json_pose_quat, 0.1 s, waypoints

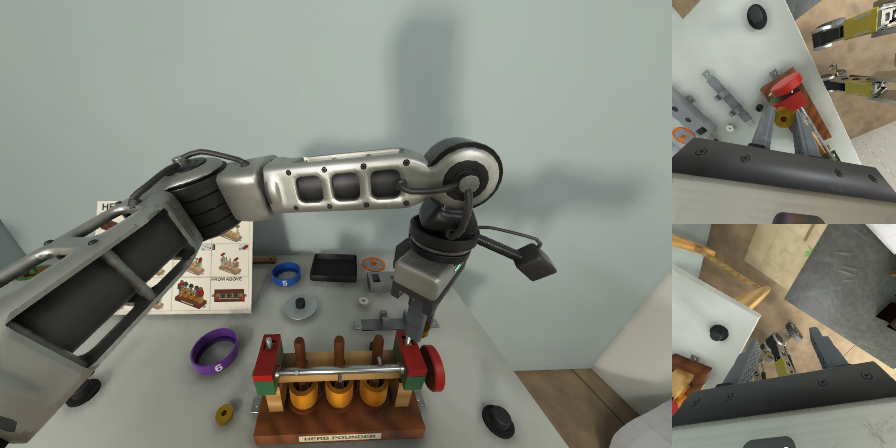R 319 -360 150, 0 0 -100, -48 -88 0, 69. L 371 -33 216, 0 0 -100, -88 48 0, 25. Base. Camera 129 23 476, 87 23 -44, 26 -97 0
{"right": {"position": [0.319, -0.360, 0.150], "rotation": [0.000, 0.970, -0.245, -0.002], "gripper": 0.069}, "left": {"position": [0.371, -0.033, 0.216], "rotation": [0.000, -0.511, 0.860, 0.002], "gripper": 0.025}, "base": [0.000, 0.000, 0.000]}

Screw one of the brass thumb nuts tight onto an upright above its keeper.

{"right": {"position": [0.318, -0.359, 0.151], "rotation": [0.001, 0.969, -0.245, 0.000]}, "left": {"position": [0.370, -0.039, 0.213], "rotation": [-0.001, -0.512, 0.859, 0.001], "gripper": 0.000}}
